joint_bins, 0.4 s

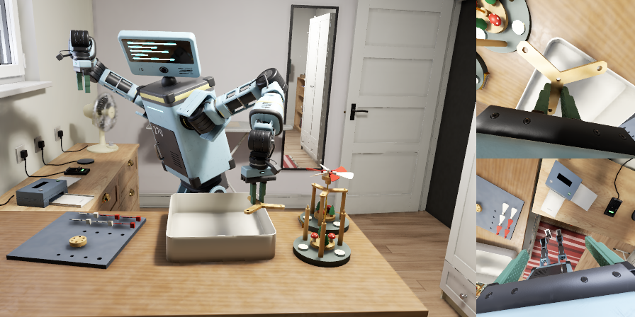R joints 138 28 -77 89 -60 115 -109, 412 -132 490, 0 0 -100, 0 -100 0, 110. L joints 63 137 -87 107 117 -55 -140, 70 681 181, 0 0 -100, 98 -20 0, 21. Torso joints 472. Base. Camera 849 1643 666, -56 -78 -27, -82 58 3

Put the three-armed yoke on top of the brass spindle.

128 128 128 128 128 128 128 255 128 128 128 128 128 128 128 0 128 109 137 128
